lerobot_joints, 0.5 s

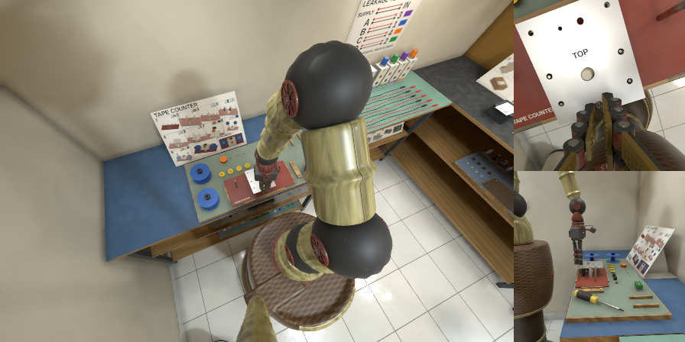R joints 9 -5 43 124 -1 18 -165, 348 -49 899, 0 0 -100, -39 -92 1, 8. Torso joints 254. Camera 34 160 1728, 43 -23 -87, -47 -88 0
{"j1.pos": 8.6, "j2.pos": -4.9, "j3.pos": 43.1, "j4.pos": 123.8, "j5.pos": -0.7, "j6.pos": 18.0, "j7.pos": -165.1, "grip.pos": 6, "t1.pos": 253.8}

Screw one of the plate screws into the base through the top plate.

{"j1.pos": 8.3, "j2.pos": -4.6, "j3.pos": 43.0, "j4.pos": 123.3, "j5.pos": 0.4, "j6.pos": 18.1, "j7.pos": -113.2, "grip.pos": 4, "t1.pos": 253.9}
